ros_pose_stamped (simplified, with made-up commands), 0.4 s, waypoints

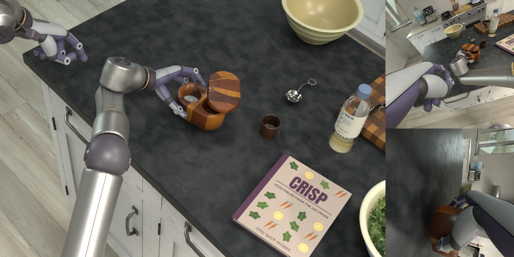R 718 -121 57, 11 -77 -63, 99 15 -1, 86, tips 18 3 137, 28 106 138, 6 105 138, -17 104 134. L 460 101 277, -15 -20 -97, -98 12 13, 0, tips 36 -86 104, 29 -124 133, 5 -28 83, -11 -24 77. Camera -230 -565 1240, 57 26 -78, 49 -87 7
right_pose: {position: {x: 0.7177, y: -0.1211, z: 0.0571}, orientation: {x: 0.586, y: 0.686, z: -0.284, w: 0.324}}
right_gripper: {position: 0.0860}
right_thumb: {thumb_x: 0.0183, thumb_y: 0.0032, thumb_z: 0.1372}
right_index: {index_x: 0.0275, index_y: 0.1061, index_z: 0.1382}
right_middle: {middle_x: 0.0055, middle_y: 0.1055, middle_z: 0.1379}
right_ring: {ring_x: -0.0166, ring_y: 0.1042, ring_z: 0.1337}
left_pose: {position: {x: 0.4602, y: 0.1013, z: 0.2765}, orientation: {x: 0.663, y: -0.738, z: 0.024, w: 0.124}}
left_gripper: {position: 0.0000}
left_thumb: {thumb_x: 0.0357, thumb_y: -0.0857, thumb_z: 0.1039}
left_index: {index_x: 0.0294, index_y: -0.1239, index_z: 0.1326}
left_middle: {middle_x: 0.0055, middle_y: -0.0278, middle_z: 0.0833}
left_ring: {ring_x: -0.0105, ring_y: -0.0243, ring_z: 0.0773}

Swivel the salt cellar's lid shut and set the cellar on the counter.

right_pose: {position: {x: 0.7159, y: -0.1204, z: 0.0703}, orientation: {x: 0.570, y: 0.696, z: -0.278, w: 0.335}}
right_gripper: {position: 0.0710}
right_thumb: {thumb_x: 0.0163, thumb_y: 0.0372, thumb_z: 0.1342}
right_index: {index_x: 0.0265, index_y: 0.0880, index_z: 0.1394}
right_middle: {middle_x: 0.0055, middle_y: 0.0940, middle_z: 0.1377}
right_ring: {ring_x: -0.0166, ring_y: 0.0989, ring_z: 0.1343}
left_pose: {position: {x: 0.4633, y: 0.1025, z: 0.2726}, orientation: {x: 0.665, y: -0.735, z: 0.026, w: 0.133}}
left_thumb: {thumb_x: 0.0356, thumb_y: -0.0856, thumb_z: 0.1041}
left_index: {index_x: 0.0295, index_y: -0.1248, index_z: 0.1327}
left_middle: {middle_x: 0.0055, middle_y: -0.0275, middle_z: 0.0830}
left_ring: {ring_x: -0.0105, ring_y: -0.0245, ring_z: 0.0773}
